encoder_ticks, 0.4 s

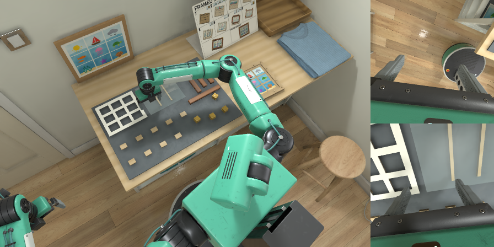R joints 85 24 -85 86 85 -93 72, 637 -73 72, 0 0 -100, -18 -98 0, 92. L joints 7 103 12 109 109 -102 22, 423 523 265, 0 0 -100, 0 -100 0, 110. Torso joints 554. Base. Camera 75 247 1188, 29 -30 -91, -67 -74 3
3017,2316,1085,3025,3019,988,2870,92,2123,3220,2181,3293,3284,883,2299,110,554,0,0,2048

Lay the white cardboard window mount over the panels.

3026,2150,1083,2815,3007,995,2819,92,2122,3221,2182,3293,3286,882,2299,110,554,0,0,2048
